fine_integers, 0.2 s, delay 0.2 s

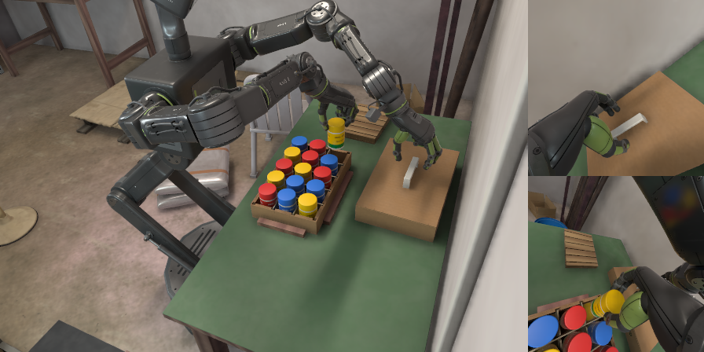R 440 73 163, 0 0 -100, 70 71 0, 40, tips 15 17 124, 24 72 125, 6 73 125, -10 43 56, -22 42 51. L 653 42 113, 0 0 -100, -100 5 0, 55, tips 15 -12 124, 24 -82 125, 6 -82 125, -10 -40 66, -21 -39 60. Base. Camera 750 -857 821, -39 65 -65, 89 44 -10
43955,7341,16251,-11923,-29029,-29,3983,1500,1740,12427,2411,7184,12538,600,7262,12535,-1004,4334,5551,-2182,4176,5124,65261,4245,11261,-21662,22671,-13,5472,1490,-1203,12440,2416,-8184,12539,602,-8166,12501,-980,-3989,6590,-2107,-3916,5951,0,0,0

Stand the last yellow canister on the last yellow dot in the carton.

43987,7237,13418,-11966,-29143,-145,2486,1626,3516,12113,2304,6421,12430,584,6391,12334,-1018,4366,5519,-2131,4131,5165,65260,4247,11263,-21655,22669,-1,3605,1493,-2160,12451,2388,-7179,12552,602,-7190,12511,-984,-3991,6575,-2121,-3921,5925,-3,1,1
